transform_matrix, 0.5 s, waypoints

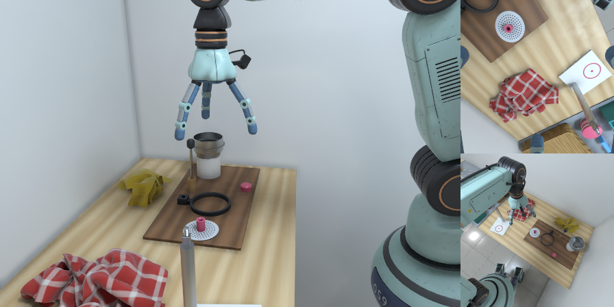R 414 -161 321, 0 0 -100, 0 100 0, 142, tips 0 -82 147, 71 41 147, -71 41 147. Base. Camera 542 500 535, -22 -90 -38, -97 24 0
matrix: -1.000 0.000 0.000 0.414 0.000 1.000 0.000 -0.161 0.000 0.000 -1.000 0.321; gripper: 0.142; thumb: 0.000 -0.082 0.147; index: 0.071 0.041 0.147; middle: -0.071 0.041 0.147
base: 0.000 0.000 0.000

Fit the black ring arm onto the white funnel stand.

matrix: -1.000 0.000 0.000 0.413 0.000 1.000 0.000 -0.161 0.000 0.000 -1.000 0.321
base: 0.023 -0.032 0.000
